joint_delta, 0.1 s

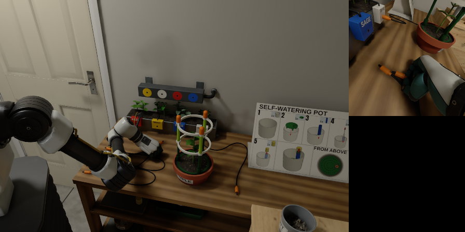R joints -4 36 88 -3 -98 140, 304 -578 -3, 24 -24 -94, -71 -71 0, 0, tips 18 35 106, 19 53 108, 7 44 66, -10 42 58, -22 41 53. Torso joints 377. Base. Camera -618 -363 823, 80 -27 -54, -33 -95 0

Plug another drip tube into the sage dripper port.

R496524533522470494501t500506498i501494497m500501498r500501499l500501500 B500500500
